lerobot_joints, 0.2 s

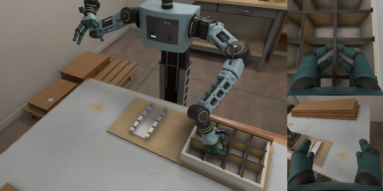R joints 16 61 28 140 -96 87 -61, 425 -258 399, 74 39 -56, 36 -92 -17, 112, tips 19 -66 131, 19 66 131, -19 66 131, -19 -66 131. L joints 94 50 -124 74 -107 77 31, 523 480 63, -4 53 -85, 100 1 -4, 3, tips 19 9 131, 19 -11 131, -19 -10 131, -19 10 130. Torso joints 786. Base. Camera 1123 490 871, -63 -40 -66, -50 87 -5
{"right_j1.pos": 16.1, "right_j2.pos": 60.6, "right_j3.pos": 27.7, "right_j4.pos": 140.2, "right_j5.pos": -95.6, "right_j6.pos": 87.3, "right_j7.pos": -61.4, "right_grip.pos": 100, "right_thumb_x.pos": 18.6, "right_thumb_y.pos": -65.9, "right_thumb_z.pos": 131.2, "right_index_x.pos": 18.6, "right_index_y.pos": 65.7, "right_index_z.pos": 131.2, "right_middle_x.pos": -18.6, "right_middle_y.pos": 65.7, "right_middle_z.pos": 131.2, "right_ring_x.pos": -18.6, "right_ring_y.pos": -65.7, "right_ring_z.pos": 131.2, "left_j1.pos": 94.1, "left_j2.pos": 49.7, "left_j3.pos": -124.2, "left_j4.pos": 73.7, "left_j5.pos": -107.3, "left_j6.pos": 77.1, "left_j7.pos": 30.7, "left_grip.pos": 3, "left_thumb_x.pos": 18.9, "left_thumb_y.pos": 9.1, "left_thumb_z.pos": 130.6, "left_index_x.pos": 18.6, "left_index_y.pos": -10.5, "left_index_z.pos": 131.2, "left_middle_x.pos": -18.6, "left_middle_y.pos": -10.0, "left_middle_z.pos": 130.9, "left_ring_x.pos": -18.6, "left_ring_y.pos": 9.7, "left_ring_z.pos": 130.3, "t1.pos": 786.3, "forward.pos": 0.0, "left.pos": 0.0, "turn_left.pos": 0.0}

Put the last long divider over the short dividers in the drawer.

{"right_j1.pos": 16.0, "right_j2.pos": 60.5, "right_j3.pos": 27.9, "right_j4.pos": 140.3, "right_j5.pos": -95.5, "right_j6.pos": 87.5, "right_j7.pos": -61.4, "right_grip.pos": 100, "right_thumb_x.pos": 18.6, "right_thumb_y.pos": -65.8, "right_thumb_z.pos": 131.2, "right_index_x.pos": 18.6, "right_index_y.pos": 65.7, "right_index_z.pos": 131.2, "right_middle_x.pos": -18.6, "right_middle_y.pos": 65.7, "right_middle_z.pos": 131.2, "right_ring_x.pos": -18.6, "right_ring_y.pos": -65.7, "right_ring_z.pos": 131.2, "left_j1.pos": 98.0, "left_j2.pos": 51.7, "left_j3.pos": -123.4, "left_j4.pos": 76.8, "left_j5.pos": -107.1, "left_j6.pos": 80.9, "left_j7.pos": 29.5, "left_grip.pos": 10, "left_thumb_x.pos": 18.9, "left_thumb_y.pos": 14.1, "left_thumb_z.pos": 130.6, "left_index_x.pos": 18.6, "left_index_y.pos": -15.5, "left_index_z.pos": 131.2, "left_middle_x.pos": -18.6, "left_middle_y.pos": -15.0, "left_middle_z.pos": 130.9, "left_ring_x.pos": -18.6, "left_ring_y.pos": 14.7, "left_ring_z.pos": 130.3, "t1.pos": 786.5, "forward.pos": 0.0, "left.pos": 0.1, "turn_left.pos": 0.0}
